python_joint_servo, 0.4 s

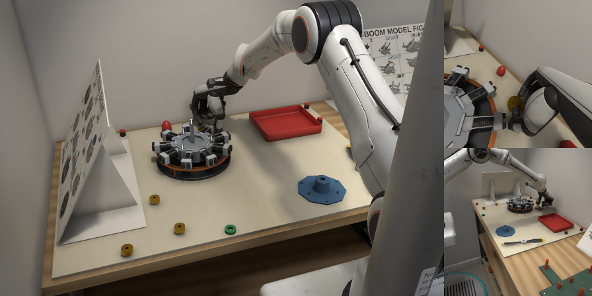R joints 0 53 68 31 35 -56, 853 103 17, -2 15 -99, 94 35 3, 18, tips 24 39 155, 24 95 157, 9 61 105, -14 57 93, -30 56 85. Torso joints 508. Base. Camera -248 370 628, 82 -24 -52, -29 -96 -2
arm.servo_j([0.002, 0.917, 1.182, 0.538, 0.618, -0.983])
arm.gripper.move(0.018)
arm.move_thumb(0.024, 0.039, 0.155)
arm.move_index(0.024, 0.095, 0.157)
arm.move_middle(0.009, 0.061, 0.105)
arm.move_ring(-0.014, 0.057, 0.093)
arm.move_little(-0.030, 0.056, 0.085)
torso.move(0.508)
base.move(0.000, 0.000, 0.000)

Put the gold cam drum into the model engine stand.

arm.servo_j([0.002, 0.923, 1.187, 0.561, 0.604, -0.999])
arm.gripper.move(0.017)
arm.move_thumb(0.024, 0.041, 0.154)
arm.move_index(0.024, 0.092, 0.157)
arm.move_middle(0.008, 0.062, 0.105)
arm.move_ring(-0.015, 0.057, 0.094)
